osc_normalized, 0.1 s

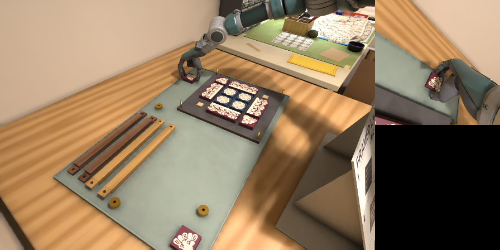R 669 -428 27, -6 2 -100, 97 -23 -6, 52, tips 15 13 125, 24 80 125, 6 81 126, -10 40 66, -22 39 60. Base. Camera 407 396 522, 23 -71 -66, -94 -34 3

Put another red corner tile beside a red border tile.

[0.000, 0.000, 0.000, 0.000, 0.000, 0.000, -0.09, 0.000, 0.000, 0.000, 0.000, 0.000, 0.000, 0.000, 0.000, 0.000, 0.000, 0.000, 0.000, 0.000, 0.000, 0.000, 0.000, 0.000, 0.000]
